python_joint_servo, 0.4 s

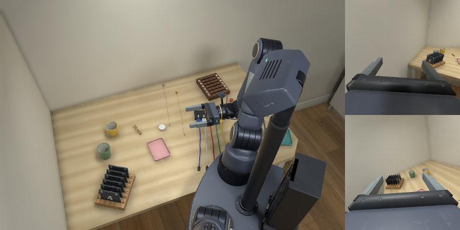R joints 71 11 7 152 81 76 14, 317 -224 279, 84 54 -7, 51 -83 -23, 110. L joints 102 19 0 115 70 99 14, 212 500 280, 98 -19 -7, -20 -97 -16, 110. Torso joints 542. Base. Camera 3 586 1320, 29 -58 -76, -90 -43 -1
right.servo_j([1.243, 0.195, 0.128, 2.655, 1.422, 1.325, 0.236])
right.gripper.move(0.110)
left.servo_j([1.781, 0.335, 0.004, 2.008, 1.217, 1.733, 0.241])
left.gripper.move(0.110)
torso.move(0.542)
base.move(0.000, 0.000, 0.000)

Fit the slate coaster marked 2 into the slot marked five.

right.servo_j([1.243, 0.196, 0.129, 2.655, 1.424, 1.324, 0.236])
left.servo_j([1.780, 0.334, 0.004, 2.009, 1.217, 1.732, 0.242])
base.move(0.003, -0.002, 0.006)
